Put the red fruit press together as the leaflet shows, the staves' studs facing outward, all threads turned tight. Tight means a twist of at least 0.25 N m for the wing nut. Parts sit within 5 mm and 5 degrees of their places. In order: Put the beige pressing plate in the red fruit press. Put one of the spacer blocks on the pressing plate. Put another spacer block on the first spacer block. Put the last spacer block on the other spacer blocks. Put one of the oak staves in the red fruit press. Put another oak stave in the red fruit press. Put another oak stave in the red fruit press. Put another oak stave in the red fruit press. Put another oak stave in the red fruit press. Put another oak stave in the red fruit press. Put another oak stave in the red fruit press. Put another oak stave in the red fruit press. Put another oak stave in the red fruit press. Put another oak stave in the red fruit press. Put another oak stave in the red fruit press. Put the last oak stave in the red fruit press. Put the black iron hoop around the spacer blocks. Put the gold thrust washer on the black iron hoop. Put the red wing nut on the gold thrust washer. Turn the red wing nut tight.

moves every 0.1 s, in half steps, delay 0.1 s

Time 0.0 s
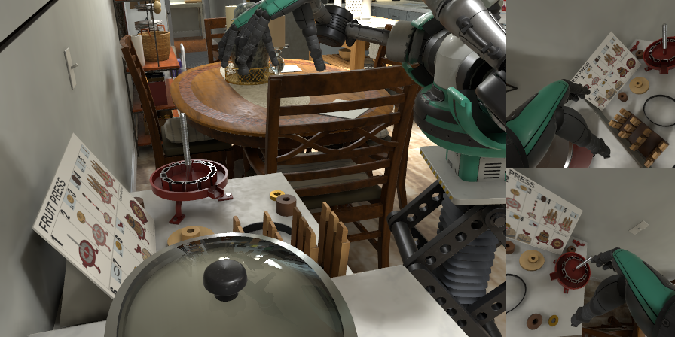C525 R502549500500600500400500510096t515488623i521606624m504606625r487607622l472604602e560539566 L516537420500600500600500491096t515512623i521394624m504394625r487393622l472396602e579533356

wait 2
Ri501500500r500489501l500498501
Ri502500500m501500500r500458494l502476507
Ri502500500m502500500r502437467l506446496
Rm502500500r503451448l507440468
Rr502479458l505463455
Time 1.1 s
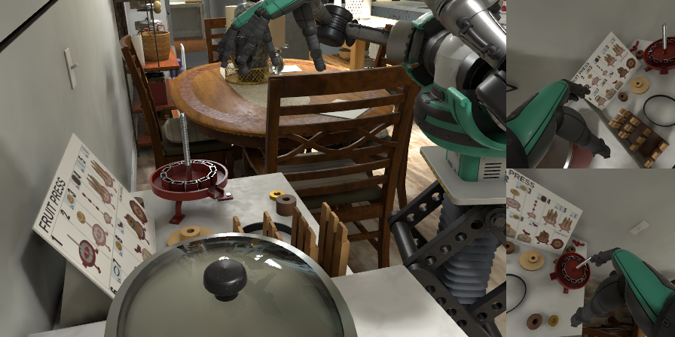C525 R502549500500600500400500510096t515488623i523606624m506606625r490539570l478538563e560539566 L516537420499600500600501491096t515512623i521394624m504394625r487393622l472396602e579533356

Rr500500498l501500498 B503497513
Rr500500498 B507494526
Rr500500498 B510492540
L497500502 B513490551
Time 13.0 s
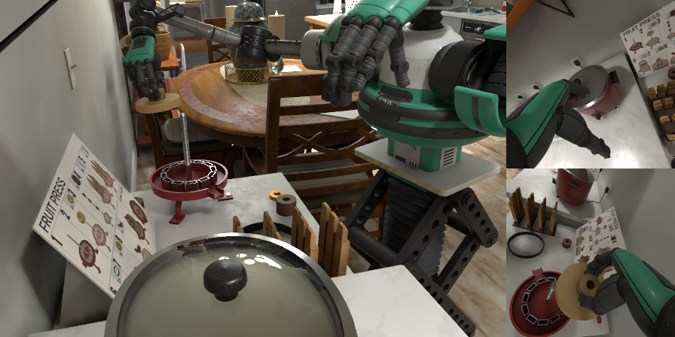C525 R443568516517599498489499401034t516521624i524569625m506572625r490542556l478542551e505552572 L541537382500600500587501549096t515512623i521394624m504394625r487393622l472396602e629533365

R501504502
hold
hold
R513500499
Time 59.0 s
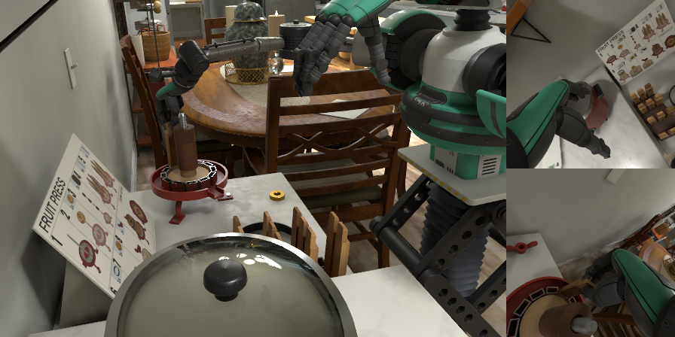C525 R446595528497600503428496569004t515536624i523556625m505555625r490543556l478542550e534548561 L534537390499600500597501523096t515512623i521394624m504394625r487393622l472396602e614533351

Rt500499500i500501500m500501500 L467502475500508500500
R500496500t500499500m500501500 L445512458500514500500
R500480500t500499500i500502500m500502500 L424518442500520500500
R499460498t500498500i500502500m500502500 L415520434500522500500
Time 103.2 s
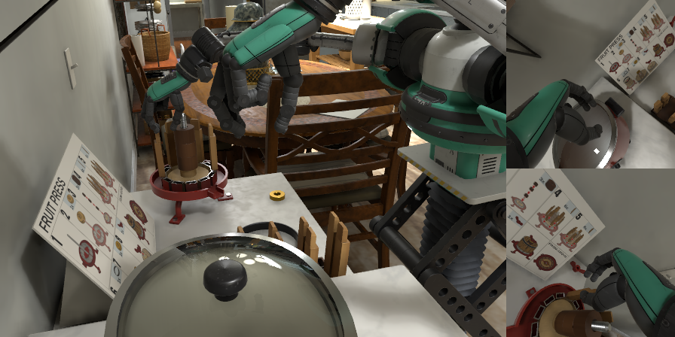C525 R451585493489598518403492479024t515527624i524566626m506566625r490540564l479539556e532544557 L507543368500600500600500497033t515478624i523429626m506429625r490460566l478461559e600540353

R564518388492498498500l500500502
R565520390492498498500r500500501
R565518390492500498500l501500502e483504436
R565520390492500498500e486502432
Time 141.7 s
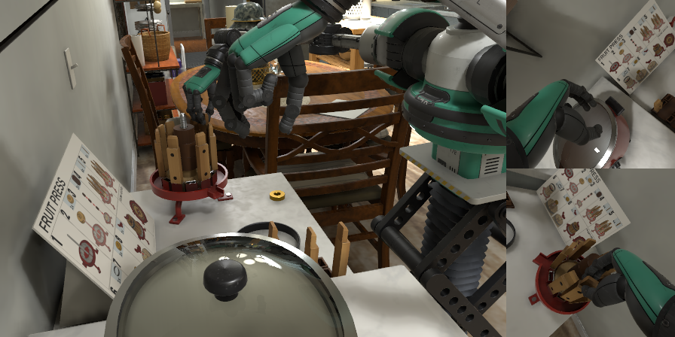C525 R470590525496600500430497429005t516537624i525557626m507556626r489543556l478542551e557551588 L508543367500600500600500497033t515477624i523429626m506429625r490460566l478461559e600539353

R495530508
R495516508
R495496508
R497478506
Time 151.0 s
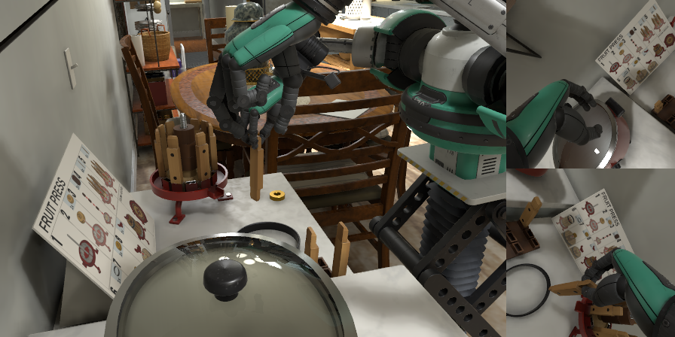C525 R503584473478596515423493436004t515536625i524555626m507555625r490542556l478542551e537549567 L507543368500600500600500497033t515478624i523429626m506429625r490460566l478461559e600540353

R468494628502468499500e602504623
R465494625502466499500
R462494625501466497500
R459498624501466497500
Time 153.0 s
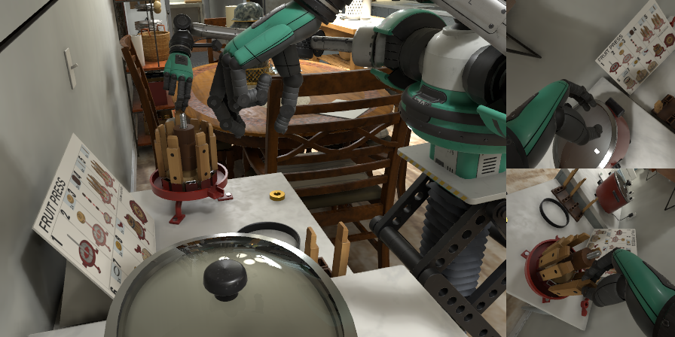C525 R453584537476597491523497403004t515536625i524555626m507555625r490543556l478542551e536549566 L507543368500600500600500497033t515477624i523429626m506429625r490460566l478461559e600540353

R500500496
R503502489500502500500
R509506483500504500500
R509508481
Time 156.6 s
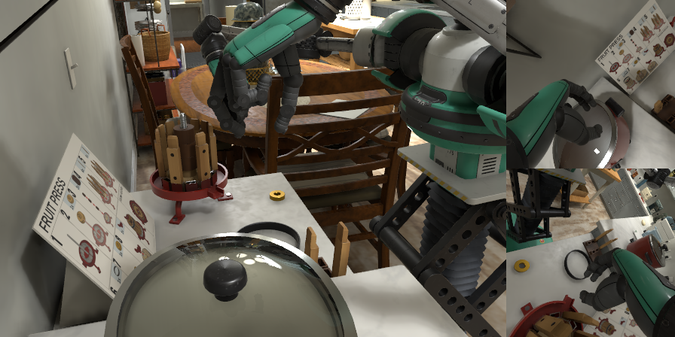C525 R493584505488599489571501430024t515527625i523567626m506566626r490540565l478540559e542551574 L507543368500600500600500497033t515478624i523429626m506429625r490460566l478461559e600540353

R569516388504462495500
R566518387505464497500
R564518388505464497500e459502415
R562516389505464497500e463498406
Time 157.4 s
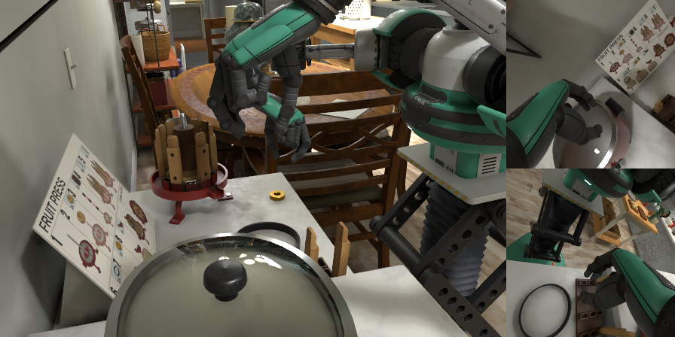C525 R521591458497600495598502478024t515527625i523567626m506566626r490540566l479539560e527552538 L507543368500600500600500497033t515478624i523429626m506429625r490460566l478461559e600540353

R558518385503466501500e510502367
R556518386504466502500e525498360
R555518389504466502500e540482358
R551516401504470502500e552482375
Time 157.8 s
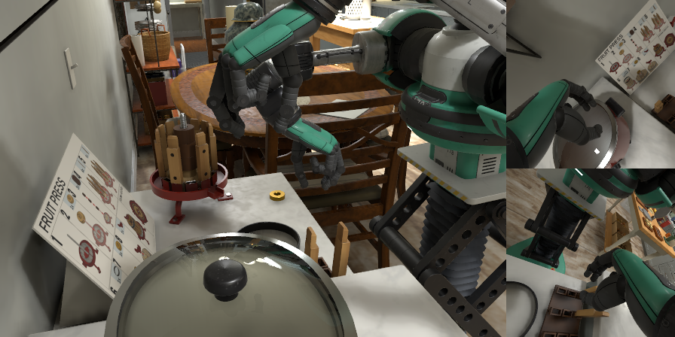C525 R534596433498600498600502504024t515527625i523567626m506566626r490540566l479539560e529552509 L507543368500600500600500497033t515478624i523429626m506429625r490460566l478461559e600539353

R538516419501476502500e554492394
R523512452499486503500
R509510481498494501500
R500506496498498501500
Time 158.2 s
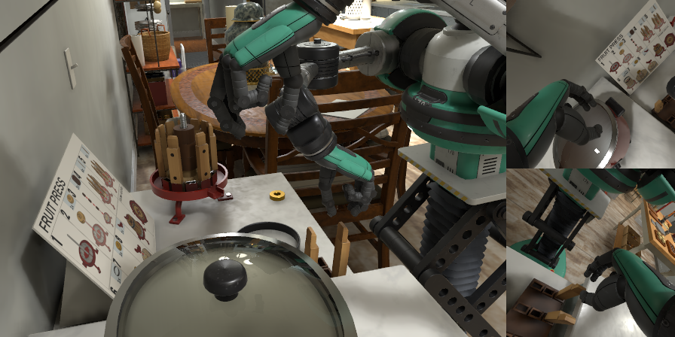C525 R543599416498600500597502522024t515527625i523567626m506566626r490540566l479539560e540550486 L507543367500600500600500497033t515478624i523429626m506429625r490460566l478461559e600540353

hold
hold
hold
R501512502
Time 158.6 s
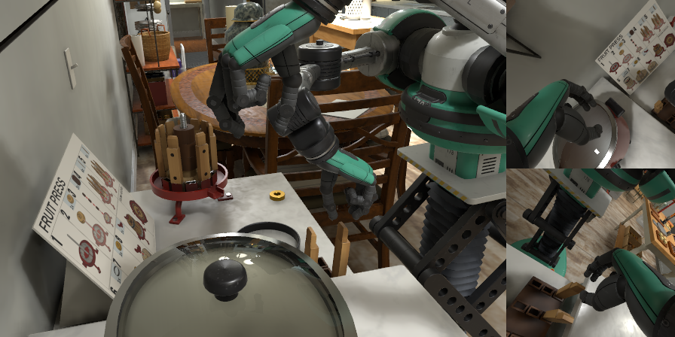C525 R543600415497600499597503523024t515527625i523567626m506566626r490540566l479539560e540550485 L507543368500600500600500497033t515478624i523429626m506429625r490460566l478461559e600540353

R502526503
R502534503
R499534503
R498530501
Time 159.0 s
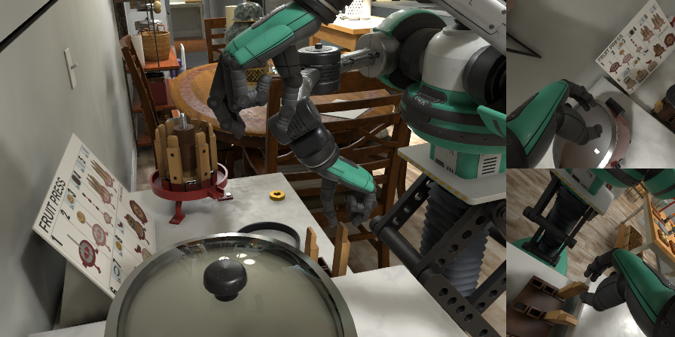C525 R543605415497600499597503523024t515527625i523567626m506566626r490540566l479539560e540553486 L507543368500600500600500497033t515478624i523429626m506429625r490460566l478461559e600540353

R499524498t500504500i500495500m500496500
R502514499t500506500i500493500m500494500
Ri500492499m500494499
Rt500506499i500492499m500494499
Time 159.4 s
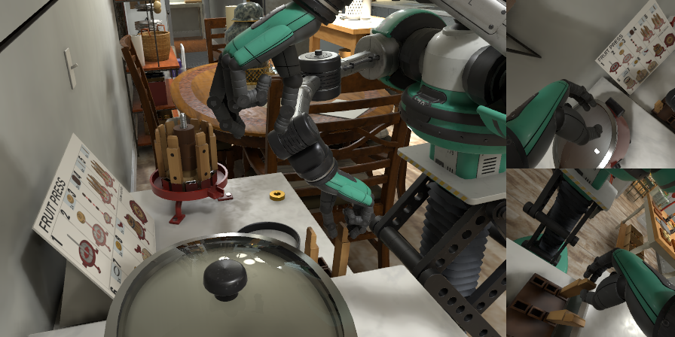C525 R543610415497600499597503523017t515530625i523563626m506563626r490540566l479539560e540556485 L507543368500600500600500497033t515478624i523429626m506429625r490460566l478461559e600540353

Rt500505500i500493500m500495500
Rt500504500i500495500m500496500
Rt500501500i500498500m501500500
Rt501509497i499496498m500497498r500500499l500500499
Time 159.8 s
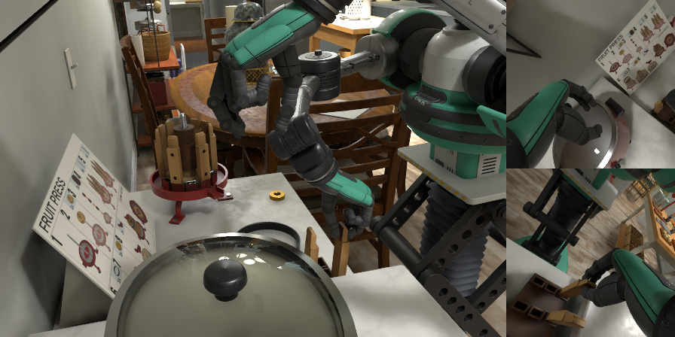C525 R543610415497600499597503523007t515534625i524556626m506557626r490540566l479539560e540556485 L507543368500600500600500497033t515477624i523429626m506429625r490460566l478461559e600540353

Rt501516494i498493497m499494497r500500497l500500497
Rt502521492i498490496m499491496l501500497
R500496500t502519493i498489496r500500497
R500480500t502519493i498488496m500490496r500500497l501501497
R501460502r500500497
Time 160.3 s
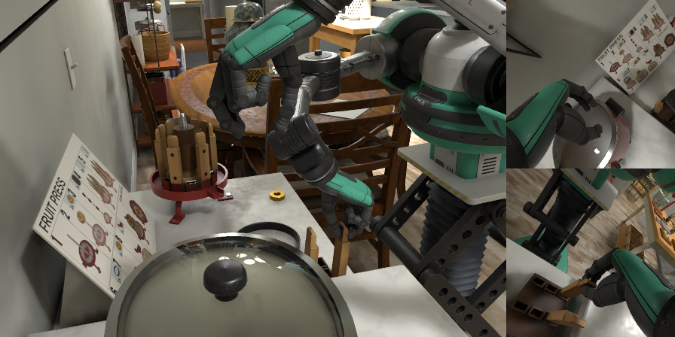C525 R543610415497600499597503523005t515536624i524556626m506556625r490540563l479539557e540556485 L507543368500600500600500497033t515478624i523429626m506429625r490460566l478461559e600540353

R502436503r500500497l500500498e494466510
R498420508500504500500t502520492r500500497l500500498e491458512
R481422523500518500500e478462538
R460436542499534498500
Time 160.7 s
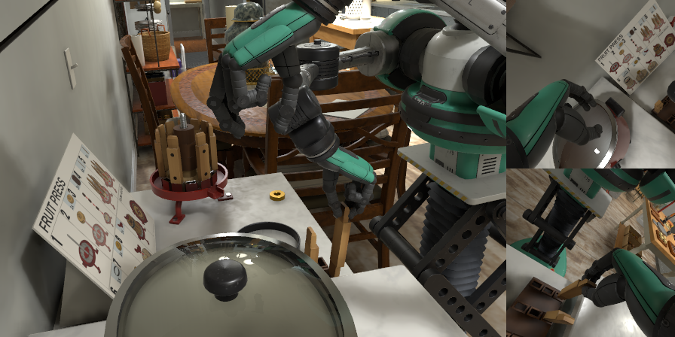C525 R543597416497600499597503522005t515536624i524555626m507556625r491540559l479539554e539549487 L507543368500600500600500497033t515478624i523429626m506429625r490460566l478461559e600540353

R434456562501550497500t503520492i497489495r499501499l500501498
R417474576501562497500
R410484580501566497500e464496616
R408490580499568498500r500501499l500501499e476494616
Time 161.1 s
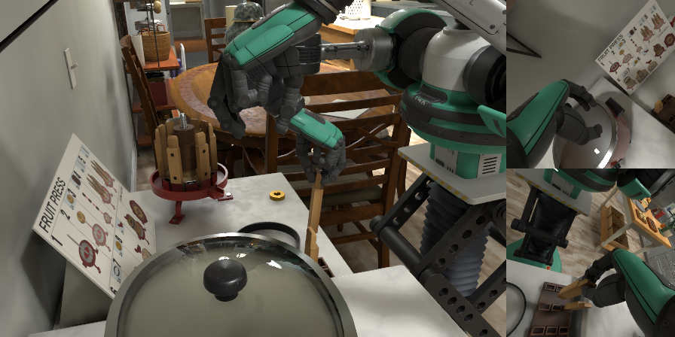C525 R530587428498600500599502487004t515536624i524555626m507556625r490540557l479540552e530546505 L507543368500600500600500497033t515478624i523429626m506429625r490460566l478461559e600539353

R407492575499568498500e487498608
R405492572499568498500e495498594
R402496569502568499500t503520493r500502499e502500582
R401496568500568500500e505498571
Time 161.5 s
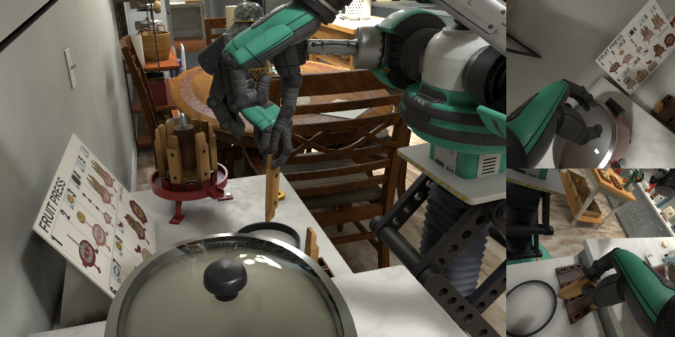C525 R510585444499600500580501440004t515536624i523555626m507556625r490541557l478541551e526545528 L507543368500600500600500497033t515478624i523429626m506429625r490460566l478461559e600540353

R399496564500568500500e510494564
R396494564498568501500
R398498567500566500500
R400496566498566501500
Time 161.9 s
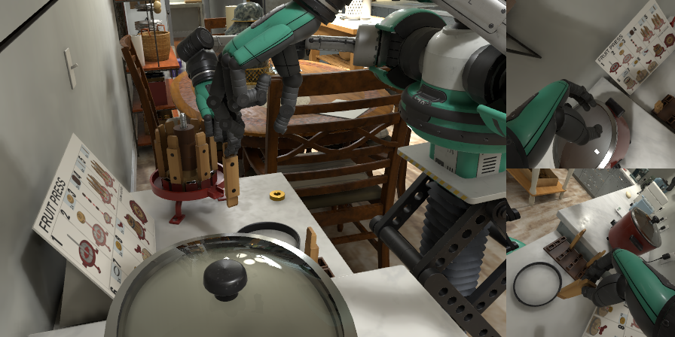C525 R487585459500600500540500408005t515536624i523555626m507556625r490543556l478541551e528545542 L507543368500600500600500497033t515478624i523429626m506429625r490460566l478461559e600539353

R403496568498568501500
R405496572498568501500e511488535
R407494575498568501500
R408494577499568503500
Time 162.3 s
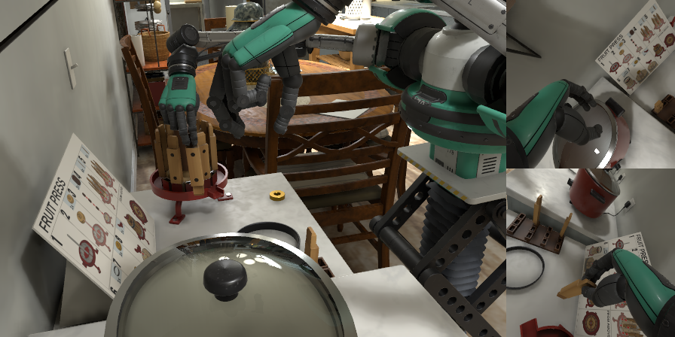C525 R466584474501600499491499400005t515536624i523555626m507556625r490543556l478541551e530544550 L507543368500600500600500497033t515477624i523429626m506429625r490460566l478461559e600540353

R412494579501568502500
R418496578501564502500
R432498566499554503500e503486505
R448500549499542503500
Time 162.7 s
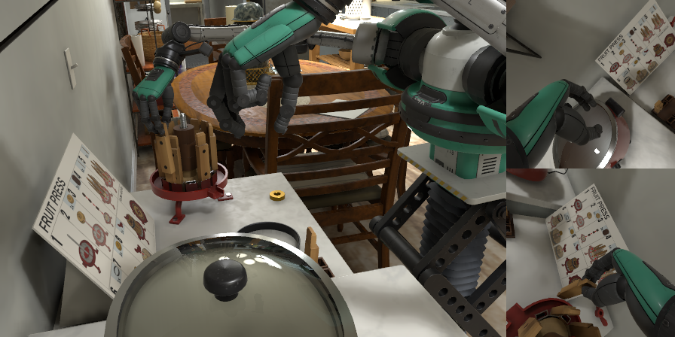C525 R447583491500600498444498417005t515536624i523555626m507556625r490543556l478541551e531542554 L507543368500600500600500497033t515477624i523429626m506429625r490460566l478461559e600540353

R469502530502526503500
R488506512503512501500
R497504502
R499500498501500502500
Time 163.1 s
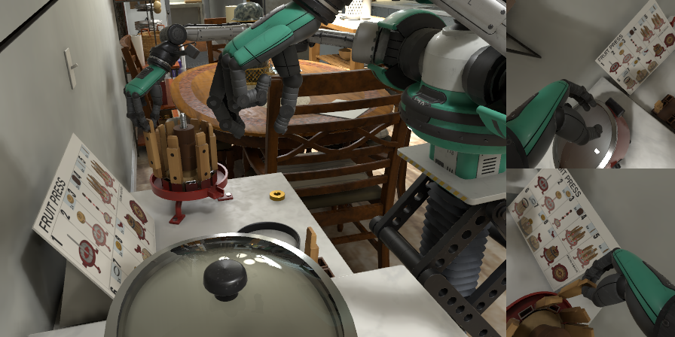C525 R439584498499600498427498431005t515536624i523555626m507556625r490543556l478541551e531541553 L507543368500600500600500497033t515477624i523429626m506429625r490460566l478461559e600540353

hold
hold
R509504511500502500500
R518508522500506500500
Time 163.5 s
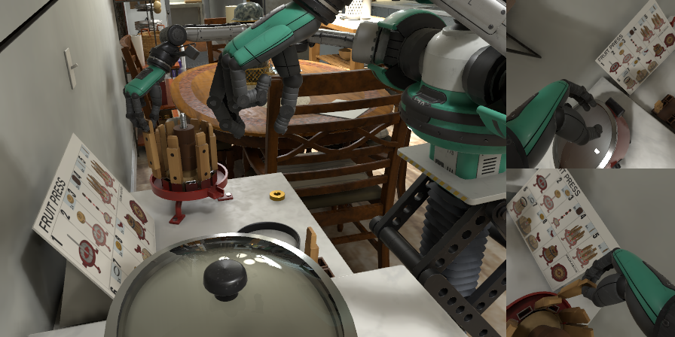C525 R439584498498600498427497431005t515536624i523555626m507556625r490543556l478541551e531541553 L507543368500600500600500497033t515478624i523429626m506429625r490460566l478461559e600540353

R520510526
R519508521i498490496m498491495
R515508514
R510508508
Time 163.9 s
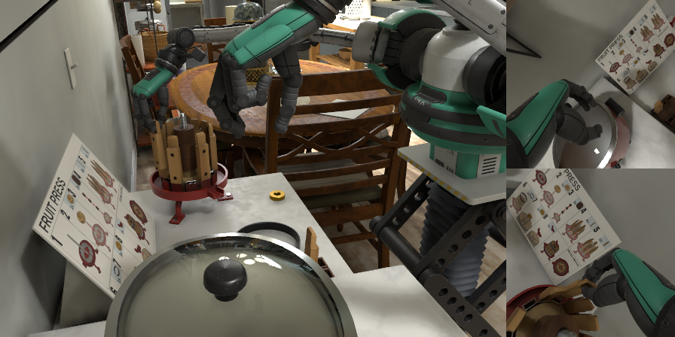C525 R443586503498600498425497433005t515536624i523555626m506556625r490543556l478541551e534541560 L507543368500600500600500497033t515478624i523429626m506429625r490460566l478461559e600540353

R504510502
R503510501
R502514499
R503518501
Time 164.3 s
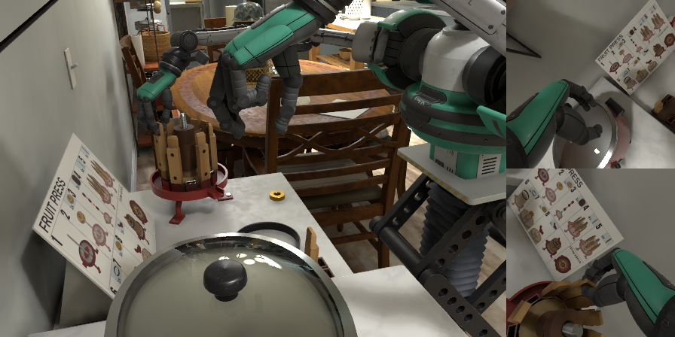C525 R444588504498600498426497433005t515536624i523555626m505555625r490543556l478541551e535542562 L507543368500600500600500497033t515478624i523429626m506429625r490460566l478461559e600540353

R504528502499500503500
R505538504499500503500
R503542505499500503500
R503550510500500500500
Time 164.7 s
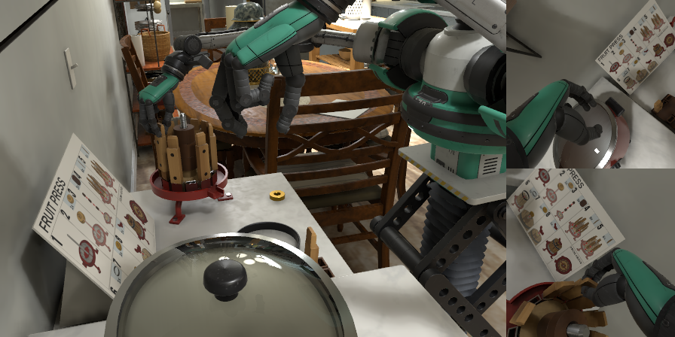C525 R445590503495600497426494433004t516536624i523555626m505555624r490543556l478541551e536543564 L507543368500600500600500497033t515477624i523429626m506429625r490460566l478461559e600540353

R500550512
R498550513
R495550512504500495500
hold
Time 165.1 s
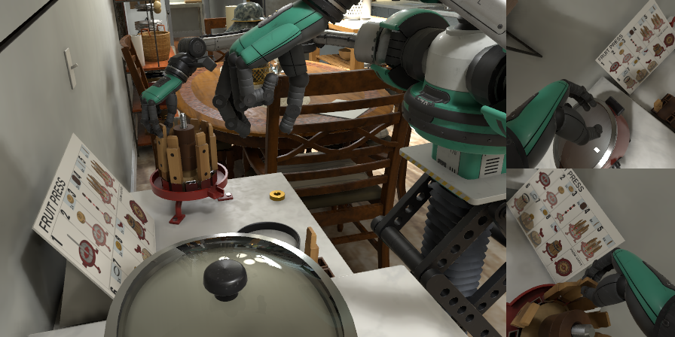C525 R446590502492600495426491433004t516535625i523555625m505555623r490543556l478541551e537544566 L508543367500600500600501497033t515478624i523429626m506429625r490460566l478461559e600540353

R495546515
R495532515
R495516515
R494494510e501484497
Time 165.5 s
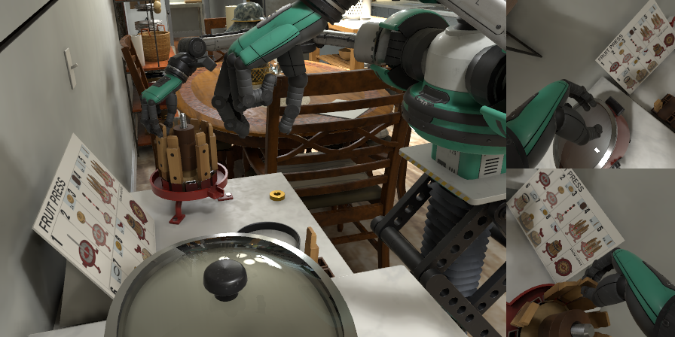C525 R446590503493600495426491433004t516535625i523555625m505555624r490543556l478541551e537544566 L508543367500600500600500497033t515478624i523429626m506429625r490460566l478461559e600540353

R494474506
R489464490503498498500
R481470476502498496500
R476482468502496496500
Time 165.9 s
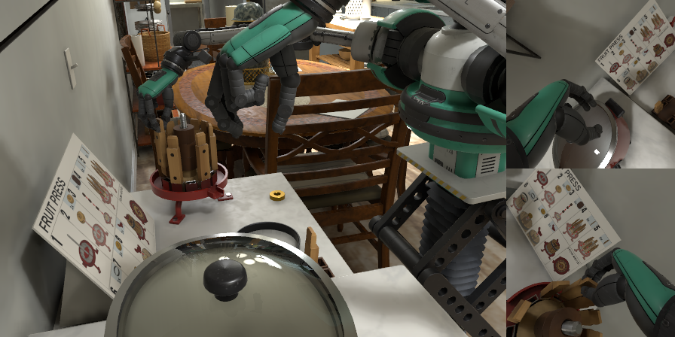C525 R444586504495600497426494433005t516535625i524555626m505555624r490543556l478541551e536541564 L506543368500600500600500497033t515477624i523429626m506429625r490460566l478461559e600539353

R474496471502496496500
R483500482
hold
hold
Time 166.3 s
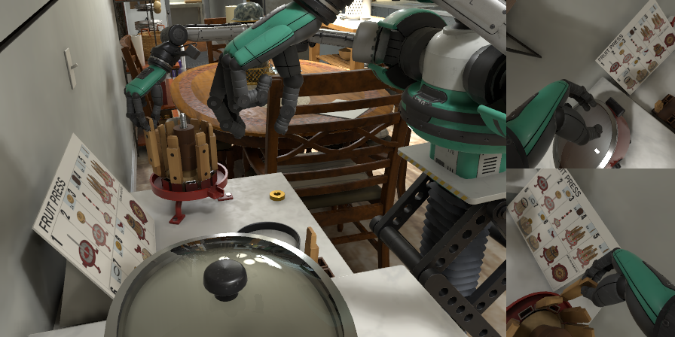C525 R439584498498600498428497431005t516535625i524555626m505555624r490543556l478541551e531541554 L507543367500600500600500497033t515478624i523429626m506429625r490460566l478461559e600539353

hold
hold
hold
R509506511497496499500
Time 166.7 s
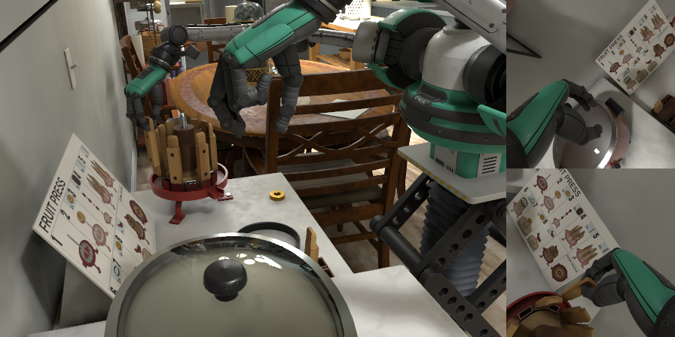C525 R439584498498600498427497431005t516535625i524555626m505555624r490543556l478541551e531541554 L507543368500600500600500497033t515478624i523429626m506429625r490460566l478461559e600539353

R519512521495492499500
R523518524495492499500
R520516518
R514514512
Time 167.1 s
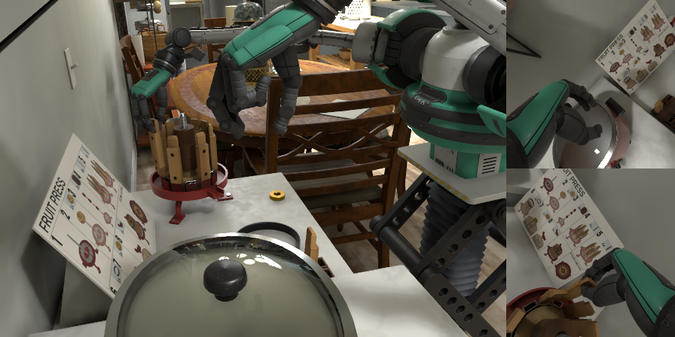C525 R442586501498600495430496428005t516535625i524555626m505555624r490543556l478541551e533543559 L507543368500600500600500497033t515478624i523429626m506429625r490460566l478461559e600539353

R509510507
R504510502
R501510502
R499514503497500499500
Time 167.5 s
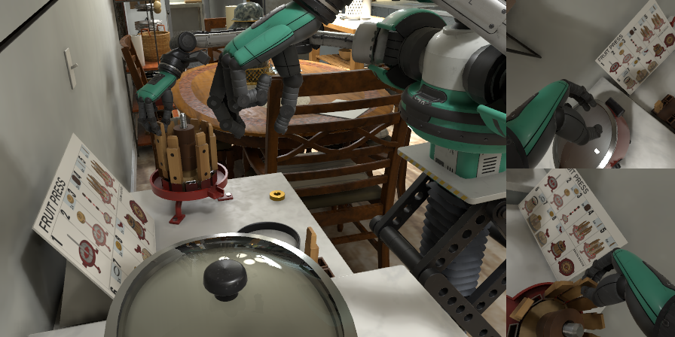C525 R445589503499600495431495428005t516535625i524555626m505555624r490543556l478541551e535544562 L507543368500600500600500497033t515477624i523429626m506429625r490460566l478461559e600539353

R499518503
R502522503498500501500
R502524503497500502500
R503526505
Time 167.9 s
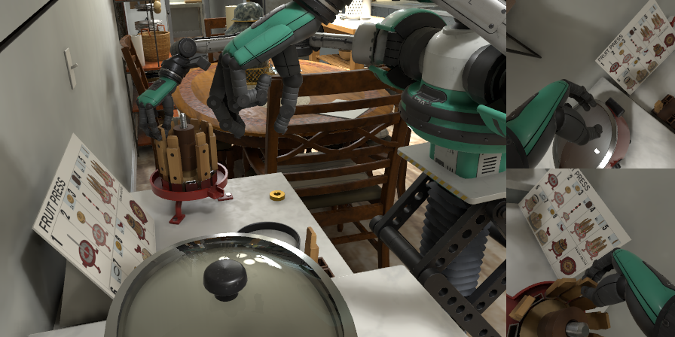C525 R445593503499600494431495428005t516535625i524555626m505555624r490543556l478541551e535546563 L507543368500600500600500497033t515478624i523429626m506429625r490460566l478461559e600539353

R503526505496500500500
R502514503
hold
hold
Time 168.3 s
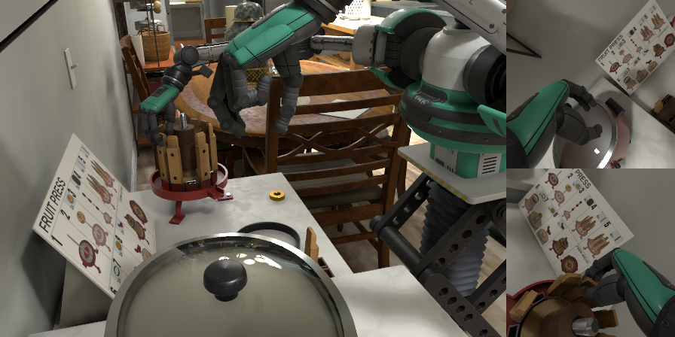C525 R445597504498600491431492428005t516535625i523555626m505555624r490543556l478541551e536549565 L507543368500600500600500497033t515478624i523429626m506429625r490460566l478461559e600539353

hold
Rt500515495i498491497m500494498
R501506502t500505498i500497499m500498499
Rt500499500i500501500m500501500
R498502501t500499500i500501500
